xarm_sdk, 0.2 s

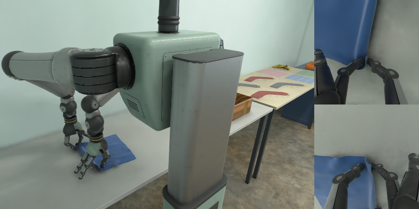R 318 164 22, 0 1 -100, -2 100 1, 8, tips 0 -13 145, 23 97 133, 0 12 147, -23 99 133. L 540 198 23, 0 0 -100, -17 99 0, 1, tips 0 10 145, 23 -101 131, 0 -9 147, -23 -99 132. Base. Camera -447 450 684, 71 -58 -41, -63 -78 2
right.set_servo_cartesian([317.9, 164.1, 21.5, 179.5, 0.0, -178.8])
right.set_gripper_position(51)
right.move_thumb(0.0, -13.1, 144.7)
right.move_index(23.0, 96.9, 133.4)
right.move_middle(0.0, 12.2, 146.6)
right.move_ring(-23.0, 98.6, 132.8)
left.set_servo_cartesian([539.9, 197.8, 23.2, -179.9, -0.1, -170.2])
left.set_gripper_position(9)
left.move_thumb(0.0, 10.1, 145.2)
left.move_index(23.0, -100.5, 131.1)
left.move_middle(0.0, -8.9, 147.2)
left.move_ring(-23.0, -98.6, 132.5)
base.move(0.0, 0.0, 0.0)

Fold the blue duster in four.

right.set_servo_cartesian([318.0, 167.1, 21.7, 179.5, 0.1, -178.8])
right.set_gripper_position(100)
right.move_thumb(0.0, -18.1, 144.6)
right.move_index(23.0, 102.7, 129.4)
right.move_middle(0.0, 16.2, 146.6)
right.move_ring(-23.0, 102.4, 129.6)
left.set_servo_cartesian([539.3, 201.2, 23.1, -180.0, -0.1, -170.3])
left.set_gripper_position(47)
left.move_thumb(0.0, 15.1, 144.3)
left.move_index(23.0, -102.3, 129.8)
left.move_middle(0.0, -12.9, 146.2)
left.move_ring(-23.0, -102.2, 129.4)
